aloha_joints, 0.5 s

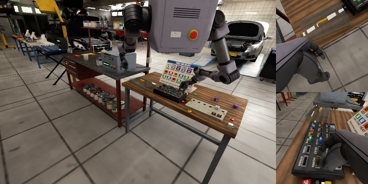R joints -18 29 102 68 -59 -22, 318 -287 90, -24 42 -87, 91 42 -5, 3, tips 15 33 125, 21 58 126, 5 44 74, -11 40 66, -27 37 59. L joints 55 -1 32 6 -90 -46, 598 259 217, -46 34 -82, -51 65 56, 24, tips 15 -20 124, 23 -73 125, 5 -44 74, -11 -40 66, -27 -38 59. Torso joints 664. Base. Camera -719 311 631, 88 -15 -46, -15 -99 4
[0.956, -0.024, 0.557, 0.103, -1.574, -0.796, 0.25, 0.015, -0.020, 0.124, 0.023, -0.073, 0.125, 0.005, -0.044, 0.074, -0.011, -0.040, 0.066, -0.027, -0.038, 0.059, -0.320, 0.513, 1.773, 1.180, -1.035, -0.389, 0.03, 0.015, 0.033, 0.125, 0.021, 0.058, 0.126, 0.005, 0.044, 0.074, -0.011, 0.040, 0.066, -0.027, 0.037, 0.059, 0.664, 0.000, 0.000, 0.000]

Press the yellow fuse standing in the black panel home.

[0.956, -0.024, 0.557, 0.103, -1.574, -0.796, 0.25, 0.014, -0.019, 0.124, 0.023, -0.073, 0.125, 0.005, -0.044, 0.075, -0.011, -0.040, 0.067, -0.027, -0.038, 0.059, -0.382, 0.435, 1.878, 0.913, -0.988, -0.295, 0.00, 0.015, 0.042, 0.122, 0.020, 0.048, 0.123, 0.005, 0.044, 0.073, -0.011, 0.040, 0.065, -0.027, 0.037, 0.058, 0.664, 0.000, 0.000, 0.000]
